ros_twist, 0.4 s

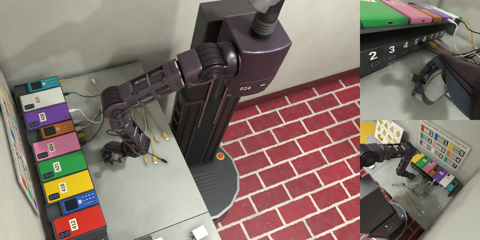R 58 -486 15, 21 -37 -91, -87 -49 0, 0, tips 15 29 90, 16 45 92, 5 38 53, -8 36 47, -18 35 43. Base. Camera 743 -591 1450, -47 26 -84, 31 94 12

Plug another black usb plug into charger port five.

twist: {linear: {x: 0.027, y: -0.007, z: 0.006}, angular: {x: -0.01, y: 0.00, z: 0.70}}
gripper: {position: 0.000}
thumb: {thumb_x: 0.000, thumb_y: 0.000, thumb_z: 0.000}
index: {index_x: 0.001, index_y: -0.002, index_z: 0.000}
middle: {middle_x: 0.000, middle_y: 0.000, middle_z: 0.000}
ring: {ring_x: 0.000, ring_y: 0.000, ring_z: 0.000}
little: {little_x: 0.000, little_y: 0.000, little_z: 0.000}
cmd_vel: {linear: {x: 0.000, y: 0.000}, angular: {z: 0.000}}
